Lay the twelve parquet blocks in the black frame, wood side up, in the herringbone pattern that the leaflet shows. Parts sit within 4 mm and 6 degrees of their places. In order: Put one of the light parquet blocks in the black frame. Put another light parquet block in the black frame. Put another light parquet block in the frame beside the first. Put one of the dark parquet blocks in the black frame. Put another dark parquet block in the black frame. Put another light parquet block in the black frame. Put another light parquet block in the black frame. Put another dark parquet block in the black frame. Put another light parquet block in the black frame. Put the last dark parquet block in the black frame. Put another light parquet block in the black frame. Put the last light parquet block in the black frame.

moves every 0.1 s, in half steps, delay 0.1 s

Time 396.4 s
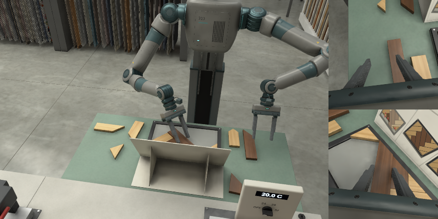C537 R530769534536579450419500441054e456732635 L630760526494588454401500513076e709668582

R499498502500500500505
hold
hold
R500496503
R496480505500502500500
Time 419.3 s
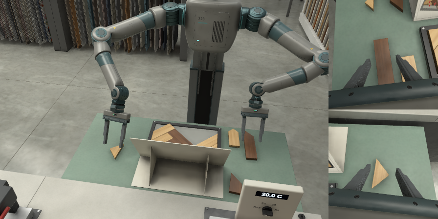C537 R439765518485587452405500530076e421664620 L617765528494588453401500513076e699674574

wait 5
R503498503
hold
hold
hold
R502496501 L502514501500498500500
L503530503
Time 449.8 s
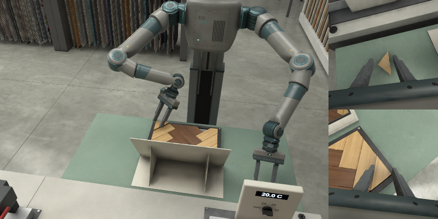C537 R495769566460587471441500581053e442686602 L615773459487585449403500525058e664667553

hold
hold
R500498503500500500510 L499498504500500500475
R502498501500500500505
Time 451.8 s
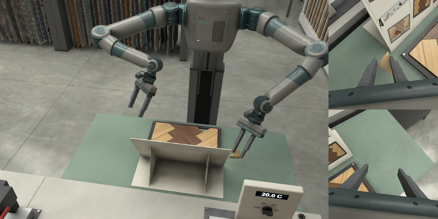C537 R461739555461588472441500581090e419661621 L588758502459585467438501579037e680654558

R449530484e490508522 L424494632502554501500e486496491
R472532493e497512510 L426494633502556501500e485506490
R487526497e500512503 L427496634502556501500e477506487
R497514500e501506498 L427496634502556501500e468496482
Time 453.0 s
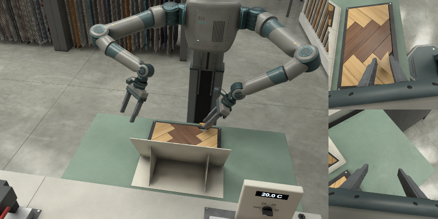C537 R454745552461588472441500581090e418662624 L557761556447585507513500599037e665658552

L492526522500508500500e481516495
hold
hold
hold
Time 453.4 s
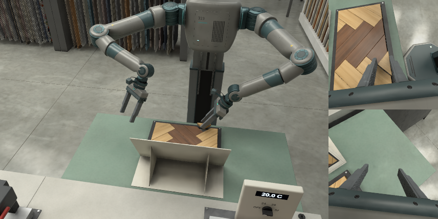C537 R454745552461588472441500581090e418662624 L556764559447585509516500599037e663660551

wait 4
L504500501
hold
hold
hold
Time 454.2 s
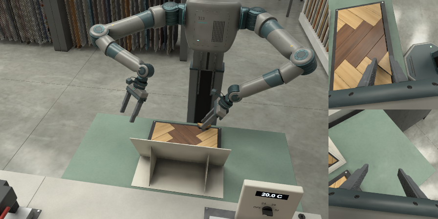C537 R454745552461588472441500581090e418662624 L557764559448585509516500599037e663660551

hold
L502508501
L500516500
L500520500
L500516500
L500510500
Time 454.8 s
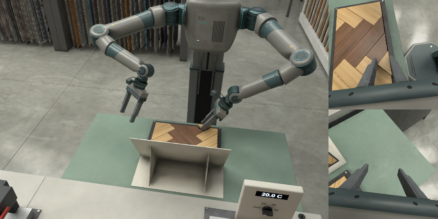C537 R454745552461588472441500581090e418662624 L556767558448585509516500599037e662662551

L500508500
L502508501
L502508501
hold
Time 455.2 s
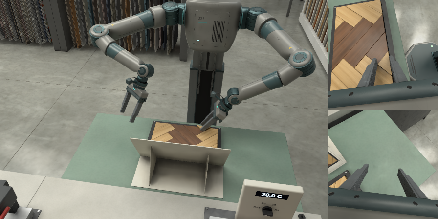C537 R454745552461588472441500581090e418662624 L556768558448585509516500599037e662663551

hold
hold
hold
L503500503500500500510
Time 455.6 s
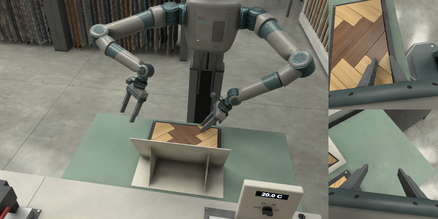C537 R454745552461588472441500581090e418662624 L556769558448585509516500599037e662663551

L503500503500500500505
hold
hold
L500488503
L503472503
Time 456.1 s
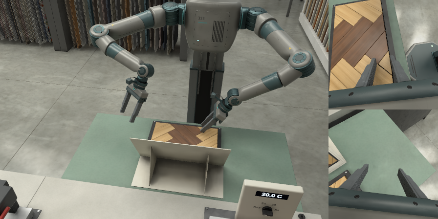C537 R454745552461588472441500581090e418662624 L556769558448585509516500599042e662663551

L508448499e507458498
L518426494498500499500e518436499
L534410484e539434509
R503496503 L553402473500500497500e566438520
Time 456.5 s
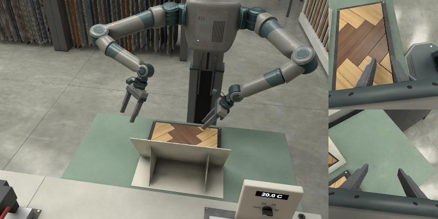C537 R454745552461588472441500581090e418662624 L558760557448585508516500599042e665656552

L573404461500500497540
L587412452500500497540
L600424447500500497533
L606438442
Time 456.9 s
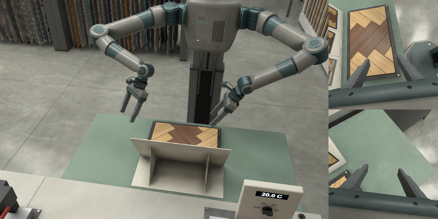C537 R455745552461588472441500581090e418662624 L570746550449586507516501599090e679647557

L613450437501500496500
L615462434
L616476437501502496500e569494545
L610490440e554504538
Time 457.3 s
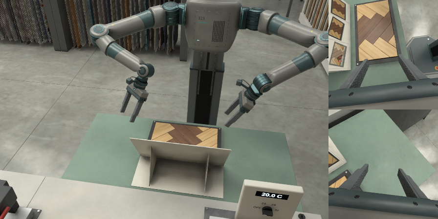C537 R455745552461588472441500581090e418662624 L588739539451587508516500599090e692645565

L593506449498500496500e537508527
L570522461498500496500
L546528475
L526532487
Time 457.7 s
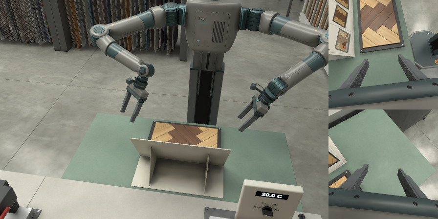C537 R455745552461588472441500581090e418663624 L600741532452587508516500599090e698647569

L512526494
hold
L502506501
hold
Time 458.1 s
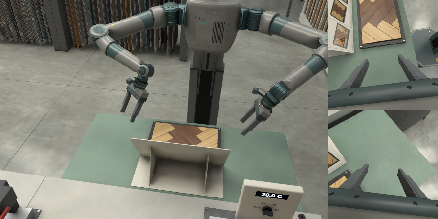C537 R455745552461588472441500581090e418663624 L602745531453588508516500599090e698648569

hold
hold
hold
hold
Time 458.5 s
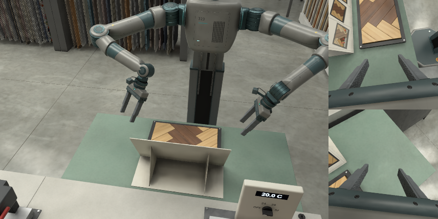C537 R455745552461588472441500581090e418663624 L602745531453588507516500599090e698648569

hold
hold
hold
hold
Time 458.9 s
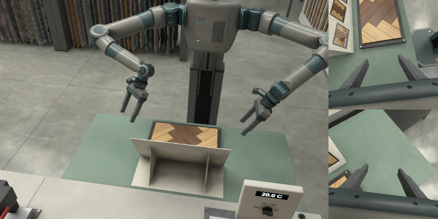C537 R455745552461588472441500581090e418663624 L602745531453588507516500599090e698648569

done
